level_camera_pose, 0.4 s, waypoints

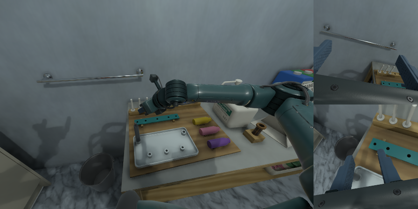R -54 309 395, -53 68 50, 69 0 73, 40. L -368 -10 134, -10 17 98, 99 -7 11, 110. Base. Head -12 36. Camera 516, 0 59 81, 100 0 0
R487577349447568550569500573040 L408497284490517598599493511110 B500500500 E500500

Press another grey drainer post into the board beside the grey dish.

R501577382466568565588499547040 L408498284
